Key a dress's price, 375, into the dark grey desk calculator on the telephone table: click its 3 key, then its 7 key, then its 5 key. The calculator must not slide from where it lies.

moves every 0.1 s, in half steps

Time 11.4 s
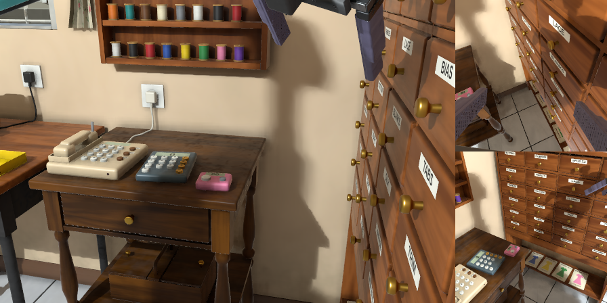C520 R533521388537566566573523436128e486484331

R500500500500500500460
R495502509499496497460
R486506525497488497460
R473514544496480494500
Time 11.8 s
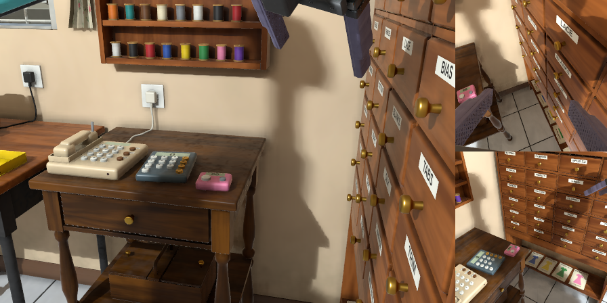C520 R531522391535566567577521440100e486484333

R463520562495472490460
R455526574494468487460
R450532582492466487460
R449536586491466489460
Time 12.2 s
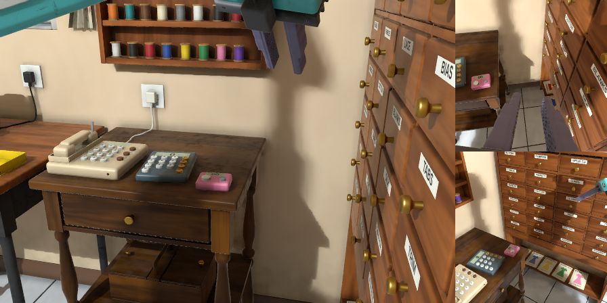C520 R521528407525567570590511458020e484488343

R449540586493466489469
R449540586495468490500
R449544584495472490500
R450546582496478492500
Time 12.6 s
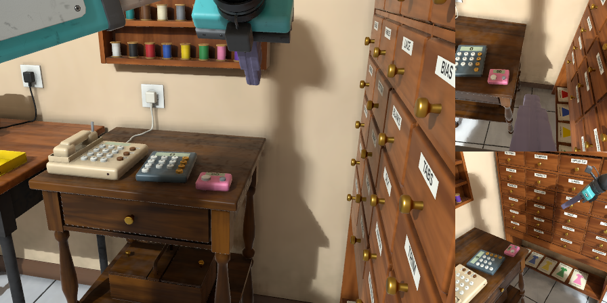C520 R511537425514569571598502478000e482494358

R452548581497484495500
R453548579499492497500
R455550580
R455552580
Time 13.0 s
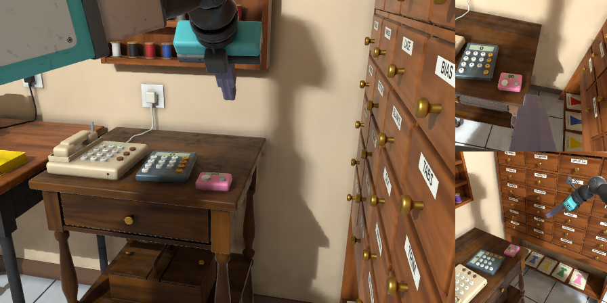C520 R501548442512569571599500483000e477502373

R455554578
R456556576
R456556576
R458556577
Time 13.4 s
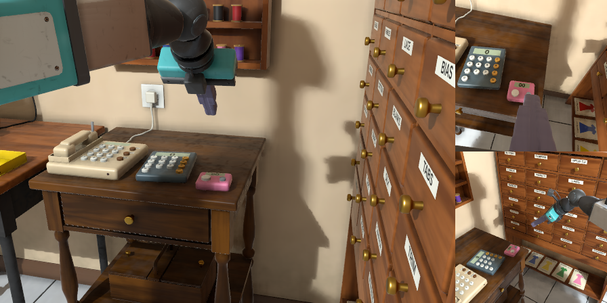C520 R492560459512569571599500483000e469512387

R459560575
R459562573
R459562573
R459564573
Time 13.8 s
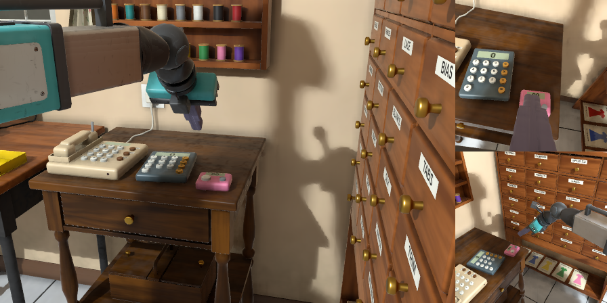C520 R483573475512569571599500483000e463522402

R460566571
R464562566
R467556556
R472548546
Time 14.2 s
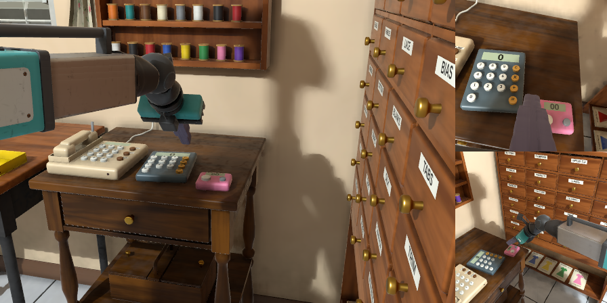C520 R476586488512569571599500483000e457534415

R479538537
R485530527
R490518518
R495510509
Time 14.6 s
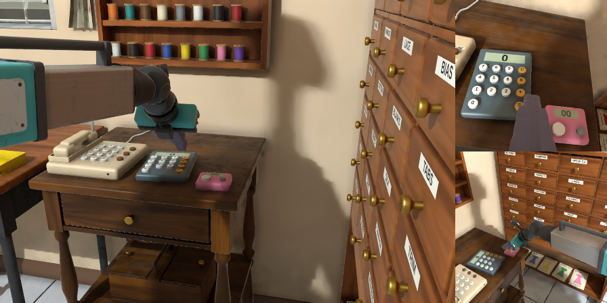C520 R473591493512569571599500483000e454539421

hold
hold
R497502501
R492508512
R485514527
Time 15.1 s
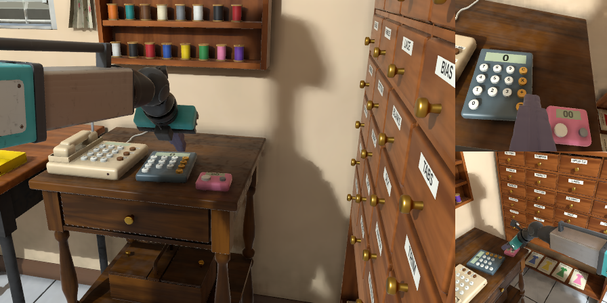C520 R472592494512569571599500483000e454541422

R477522539498498499500
R472528546
R471532549
R469534549
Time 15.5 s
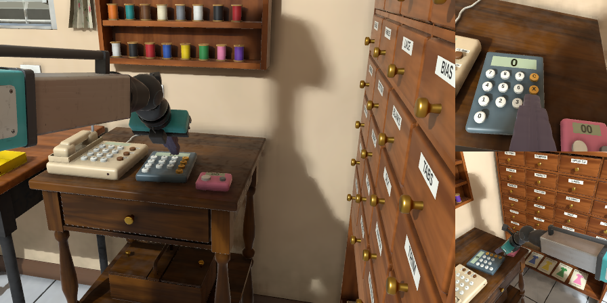C520 R467598504512570571599500484000e450545431

R477532537
R483530526
R492530512
R497530503
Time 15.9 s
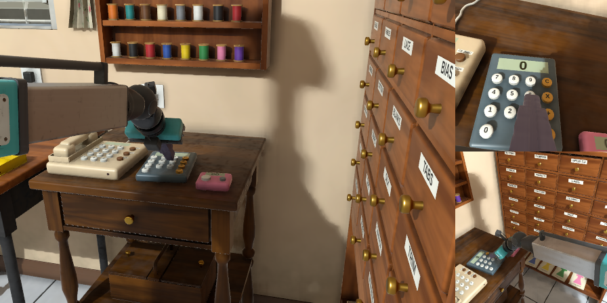C520 R463605510512570571599500484000e447551437

R500526500
R500520500
R500512500
R501506498
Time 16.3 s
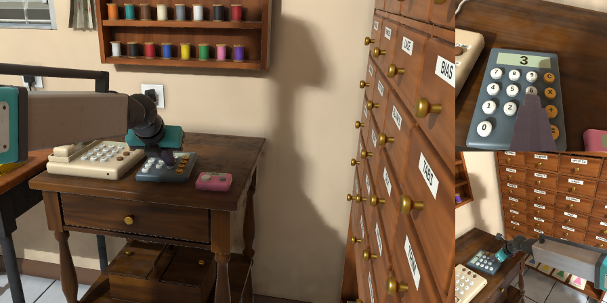C520 R463608510512569571599500484000e447555437

R501490498
R499472504
R485464520500496500500
R467470537502494501500
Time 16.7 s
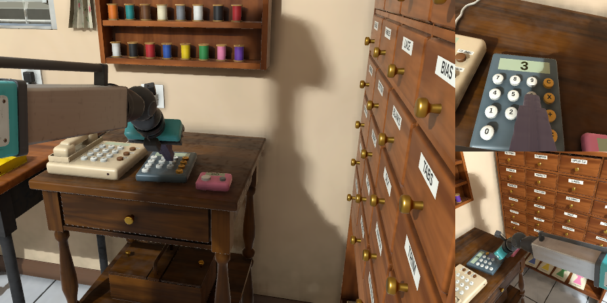C520 R462604511511570571599500485000e446551438

R453484554502494501500
R446494562502492501500
R452506556503492499500
R463516543
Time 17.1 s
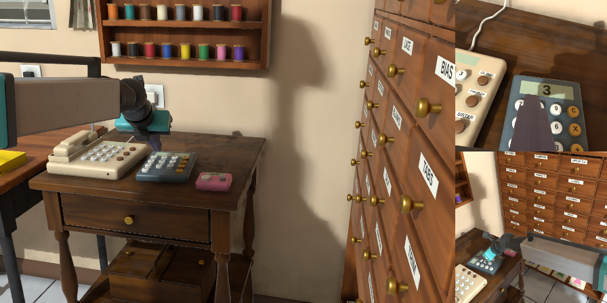C520 R452602523507569572600500490000e440550448

R480524523500498500500
R493528508
R498526499
R501520498
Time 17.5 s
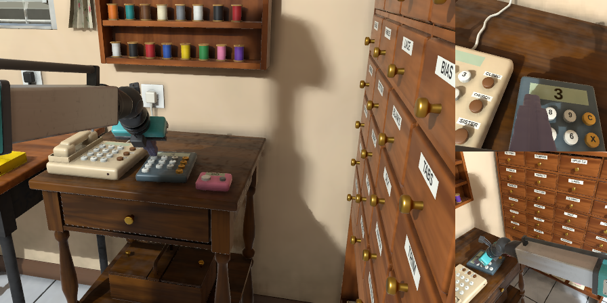C520 R449608526507569572600500491000e438555451

R501512498
R501506498
R500490500
R503472499
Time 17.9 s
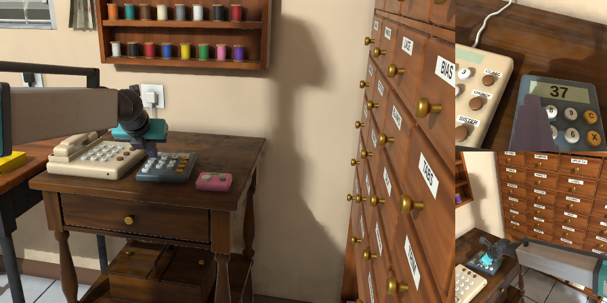C520 R449608526506569573600500491000e438555451

R516464484
R528470467500504500500
R533490463500506500500
R530510466
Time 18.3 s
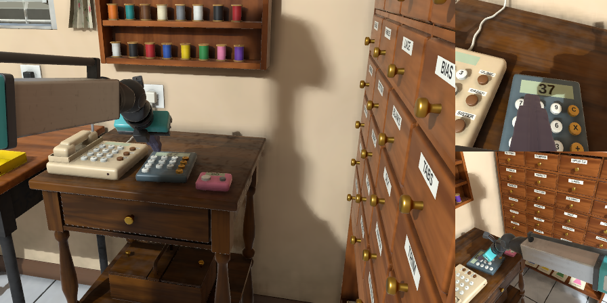C520 R454602520508569572599500489000e441550446

R519524481498502499500
R506528494
R500528500
R500522500
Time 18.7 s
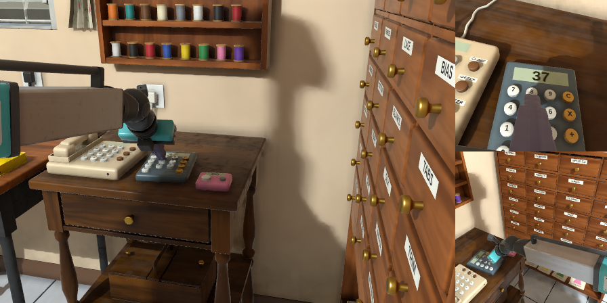C520 R456608518509569572599500488000e443554444

R500512500
R500506500
R500488500
R501464498
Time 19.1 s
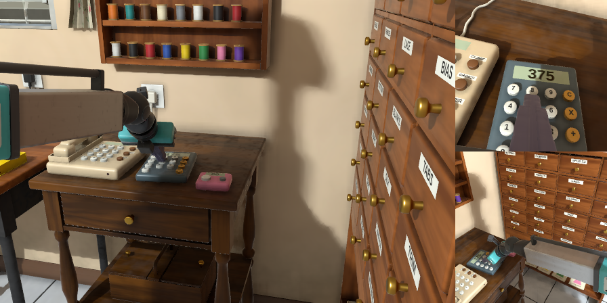C520 R456608518509569572599500488000e443554444

R500440494
R499434489
R499456491
hold
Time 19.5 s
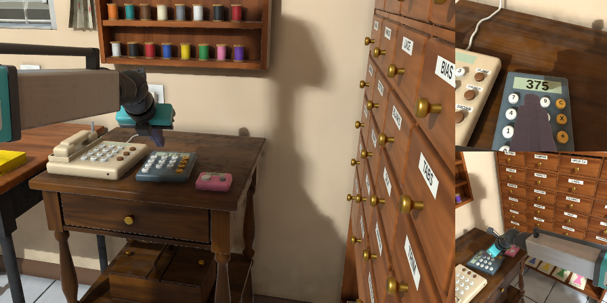C520 R456596516509569572599500488000e442544442

hold
hold
hold
R499478489499498502540
R497454476499498502540
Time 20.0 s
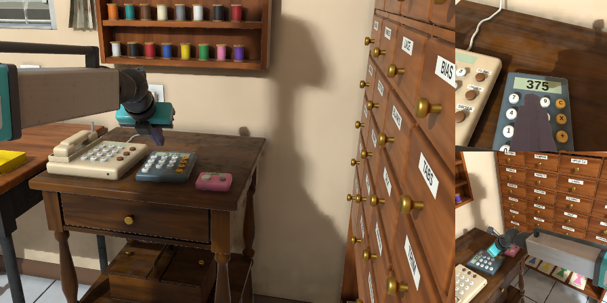C520 R456595515508569571599500489000e443543442

R495432458498496499540
R493428445498496499540
R495434439497496501540
R496448442497496501540
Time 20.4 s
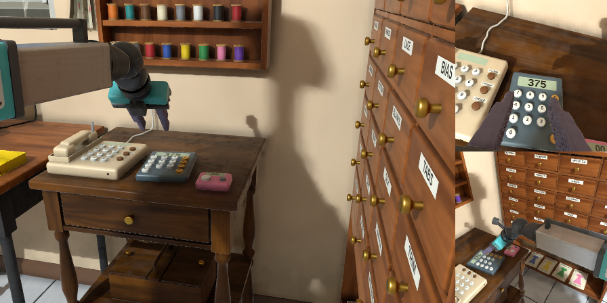C520 R454581505506570571600500491059e442530431

R494464454497496501540
R494476468500498500540
R497490484500498500529
hold
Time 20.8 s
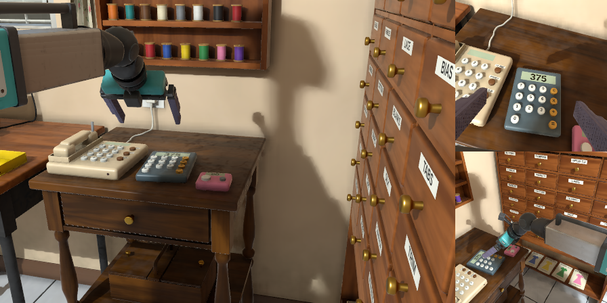C520 R453575497505571571600500493128e442525424

R502500501
hold
hold
hold
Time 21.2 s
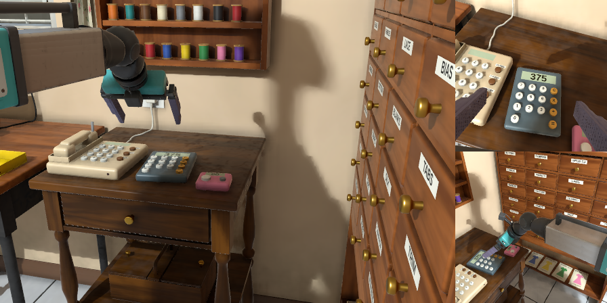C520 R454575497504571570600500494128e442525424

hold
hold
hold
hold
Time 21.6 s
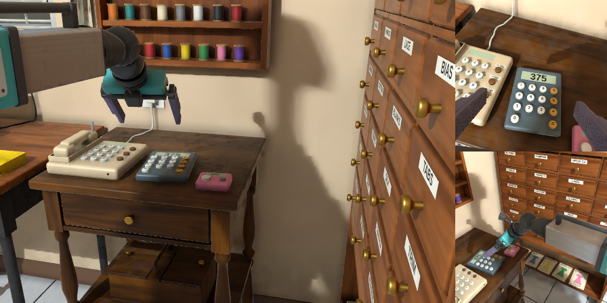C520 R454575497504571570600500493128e442525424

done
